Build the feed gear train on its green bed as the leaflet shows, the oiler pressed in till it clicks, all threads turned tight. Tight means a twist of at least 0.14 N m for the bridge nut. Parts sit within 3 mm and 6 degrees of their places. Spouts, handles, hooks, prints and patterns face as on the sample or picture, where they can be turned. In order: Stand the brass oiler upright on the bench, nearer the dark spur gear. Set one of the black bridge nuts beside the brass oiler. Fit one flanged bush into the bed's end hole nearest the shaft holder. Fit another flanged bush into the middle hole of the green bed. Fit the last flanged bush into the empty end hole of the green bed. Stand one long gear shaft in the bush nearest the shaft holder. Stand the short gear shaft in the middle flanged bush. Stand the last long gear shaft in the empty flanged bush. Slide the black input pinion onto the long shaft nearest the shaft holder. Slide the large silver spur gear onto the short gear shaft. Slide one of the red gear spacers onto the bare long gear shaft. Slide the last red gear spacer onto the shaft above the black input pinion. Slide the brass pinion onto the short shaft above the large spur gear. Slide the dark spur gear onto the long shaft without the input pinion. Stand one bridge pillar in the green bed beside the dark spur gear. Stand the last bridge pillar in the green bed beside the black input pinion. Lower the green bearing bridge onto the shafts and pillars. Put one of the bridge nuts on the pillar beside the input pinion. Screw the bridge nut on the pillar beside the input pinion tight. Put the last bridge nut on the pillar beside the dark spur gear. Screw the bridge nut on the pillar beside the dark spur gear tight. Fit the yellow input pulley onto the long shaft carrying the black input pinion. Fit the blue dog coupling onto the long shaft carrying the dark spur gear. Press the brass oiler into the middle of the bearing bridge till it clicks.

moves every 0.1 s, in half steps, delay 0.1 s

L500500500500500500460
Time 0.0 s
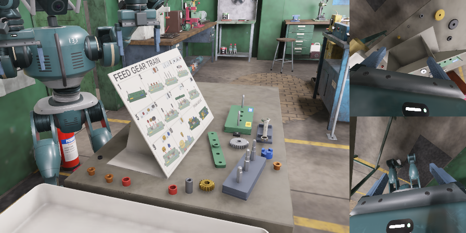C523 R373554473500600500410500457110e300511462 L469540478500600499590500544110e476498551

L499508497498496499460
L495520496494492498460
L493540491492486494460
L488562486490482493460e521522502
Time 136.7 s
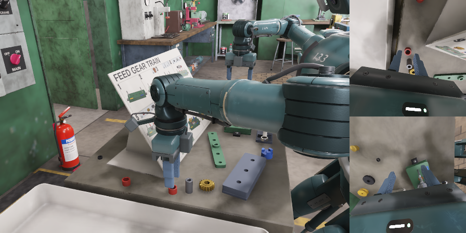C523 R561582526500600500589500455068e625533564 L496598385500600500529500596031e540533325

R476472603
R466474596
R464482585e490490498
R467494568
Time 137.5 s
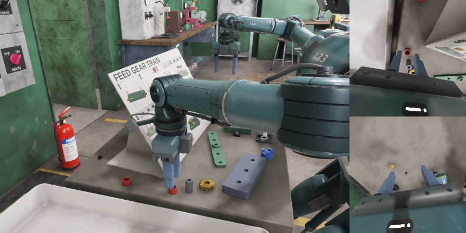C523 R552578552501600500589499455068e625534565 L495599385500600500529500596031e539533325

hold
hold
L501512498
L501522498
L501528498
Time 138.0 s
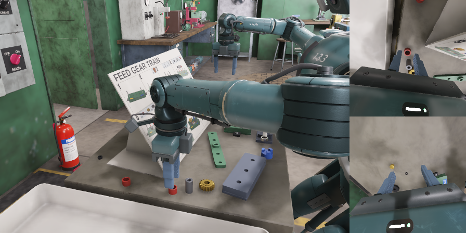C523 R552578552501600500589500455068e625534565 L496600385500600500529500596031e539534325

L500526500
L500518500
L500510500
hold
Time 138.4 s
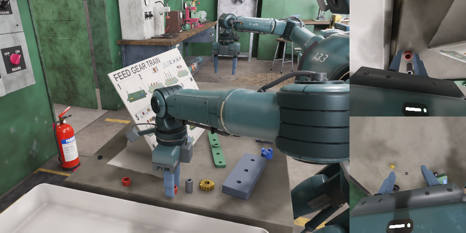C523 R552578552501600501589500455068e625534565 L496605385500600500529500596031e539535325

hold
hold
L500500500502500501469
hold
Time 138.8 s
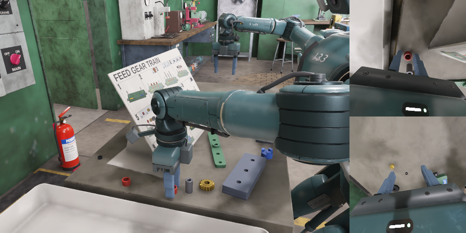C523 R552578552501600500589500455068e625534565 L496605385500600500529500596026e539535325

L500500500500500500500
hold
hold
hold
L501492503500502500500
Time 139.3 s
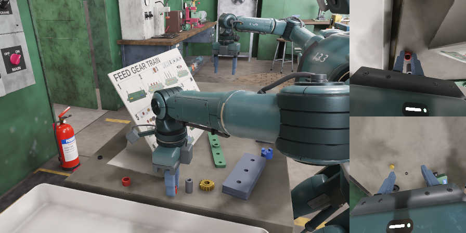C523 R552578552501600501589500455068e625534565 L496605385500600500529500596019e539535325

L503482508500506500500
L510472528500512500500
L521468557500518500500e482472527
L532470583500522500500
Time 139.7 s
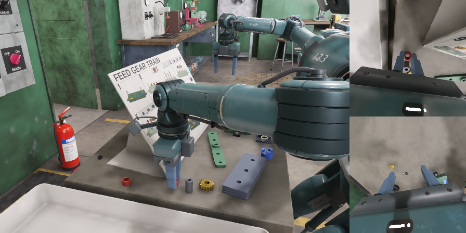C523 R552578552501600501589500455068e625534565 L498600391499600500537500593019e537532328

L537474596500526500500
L541478602500530500500
L541480604500532500500
L540480606501534498500e463472582
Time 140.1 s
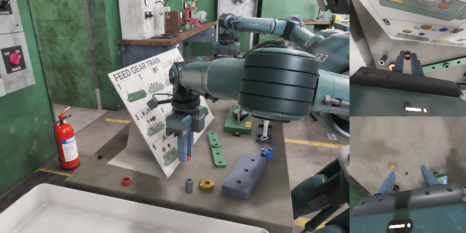C523 R552578552501600501589500455068e625534565 L505596409499600500553501585019e531528338

L540482606503536499500e468474586
L540482606502538501500
L543480603500540500500
L546480602500542500500
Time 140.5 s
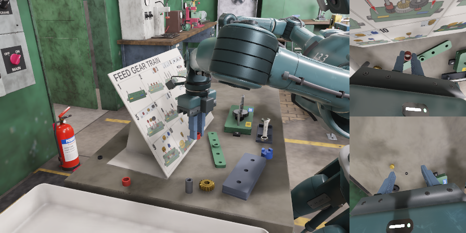C523 R552578552501600501589500455068e625534565 L514592431499600500574501568019e524522356

L551480600503542499500
L557480596503542499500
L562480594500542500500e502486592
L566482591500542500500e509486595
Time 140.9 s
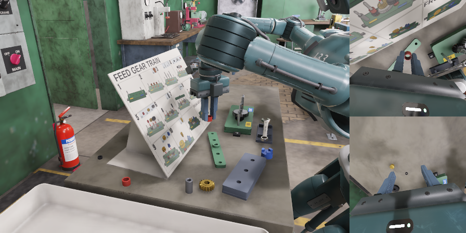C523 R552578552501600501589500455068e625534565 L527587455500600500592500538019e521520381

L566482589500542500500
L569480588502540501500
L570480586502538501500
L572480587501538498500
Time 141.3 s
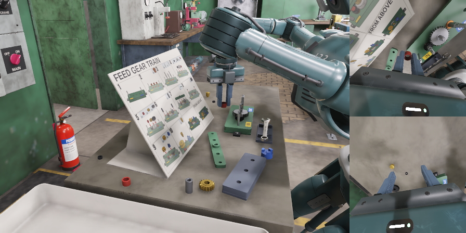C523 R552578552501600501589500455068e625534565 L542583473499600500600501510019e525518401

L570482586501536498500
L565486582500532500500
L558492573502530501500
L546500556502526501500
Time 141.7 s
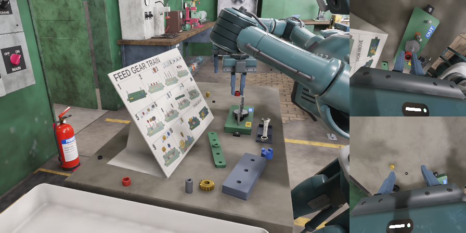C523 R552578552501600501589500455068e625534565 L556580490500600500599500485019e534519419

L528508536502522501500
L516512520500518500500
L505512509501512498500
L501510503500506500500
